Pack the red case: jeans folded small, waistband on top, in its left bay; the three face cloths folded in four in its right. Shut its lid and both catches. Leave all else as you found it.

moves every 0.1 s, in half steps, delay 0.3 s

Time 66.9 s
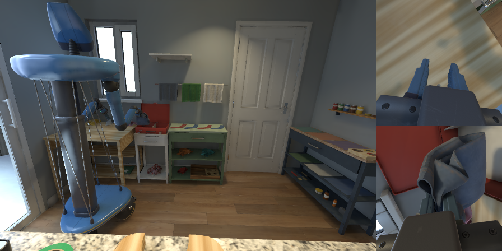C516 R361597716508545589496589455016e350597588 L279604680532588534568504426035e246596595

R504504544
R506508554498502502500 L500500502500502500500
R507510558498502502500
R504510556498500500500
R504514552498500500500
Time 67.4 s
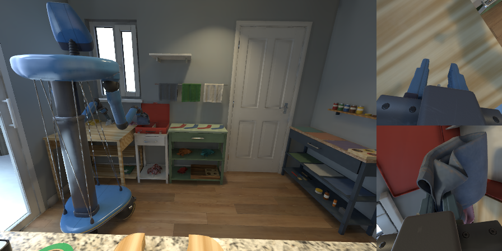C516 R362598723508546588496589454016e351594597 L279604680532588534567504426035e246596596

R506516552498500502500
R506518552496502503500
R506522552
R504526552498500500500
R506532552496500501500
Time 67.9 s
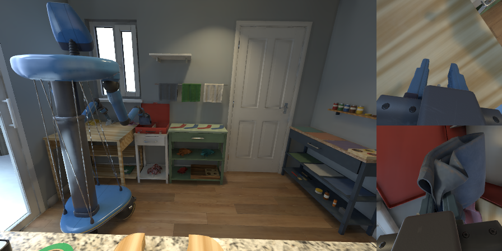C516 R364603739508548587496588452015e352587611 L279604680532588534567504426035e246596596

R504536546
R503540536496500503500
R500546524496500503500
R501550516494502501500
R501554504492502501500
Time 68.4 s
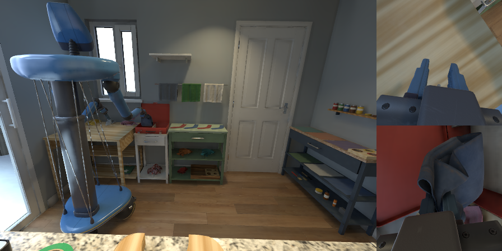C516 R365612753508551586495586449015e353578624 L279604680532588534567504426035e246596596

R499550494490500502500
R498546470484500503500
R499540449480500502500 L500498498
R498540445476500502500
R497538452474500503500
